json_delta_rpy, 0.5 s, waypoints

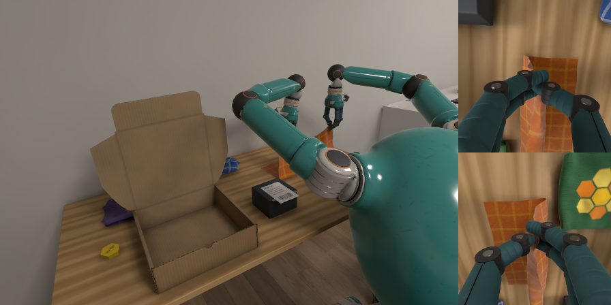R 560 -134 966, 2 1 -100, -98 -19 -2, 0, tips 0 -3 145, 12 -2 146, -12 4 147. L 508 144 963, -3 26 -96, 98 17 2, 0, tips 0 4 141, 12 8 141, -12 -1 145. Base. Camera -398 628 1362, 89 -25 -39, -30 -95 -9

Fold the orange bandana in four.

{"right": {"position": {"x": 40.7, "y": 10.0, "z": -29.6}, "rotation": {"roll": 0.1, "pitch": 1.2, "yaw": 0.0}, "thumb": {"thumb_x": 0.0, "thumb_y": 26.4, "thumb_z": -17.6}, "index": {"index_x": 0.0, "index_y": -18.8, "index_z": -11.7}, "middle": {"middle_x": 0.0, "middle_y": -23.2, "middle_z": -13.4}}, "left": {"position": {"x": 36.6, "y": 8.2, "z": -29.6}, "rotation": {"roll": -0.3, "pitch": 0.9, "yaw": 0.1}, "thumb": {"thumb_x": 0.0, "thumb_y": -17.5, "thumb_z": -11.1}, "index": {"index_x": 0.0, "index_y": 8.5, "index_z": -5.8}, "middle": {"middle_x": 0.0, "middle_y": 18.6, "middle_z": -11.0}}}
